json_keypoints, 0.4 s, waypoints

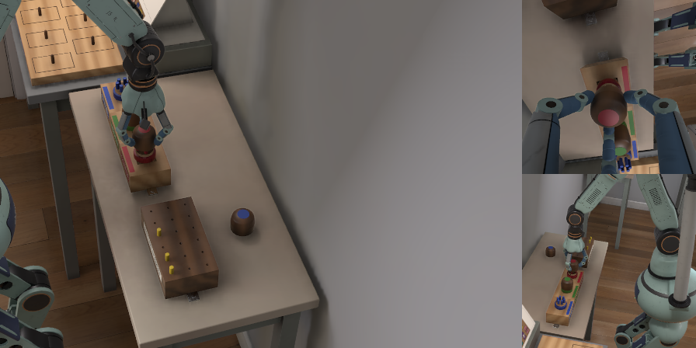R 372 44 118, -1 -1 -100, -75 66 0, 47, tips 0 -32 146, 27 16 146, -27 15 146. Base. Camera 84 -1274 1427, 28 63 -72, 94 -33 7
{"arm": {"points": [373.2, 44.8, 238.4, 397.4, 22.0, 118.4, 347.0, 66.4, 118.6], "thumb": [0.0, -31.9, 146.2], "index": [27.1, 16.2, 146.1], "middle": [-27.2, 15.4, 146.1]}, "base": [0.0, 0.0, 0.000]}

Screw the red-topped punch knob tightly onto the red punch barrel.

{"arm": {"points": [372.6, 45.0, 219.4, 391.4, 27.1, 99.3, 352.1, 61.7, 99.4], "thumb": [0.0, -15.6, 140.6], "index": [7.5, 4.5, 137.7], "middle": [-6.3, 4.2, 137.1]}, "base": [-0.1, 0.2, 0.000]}
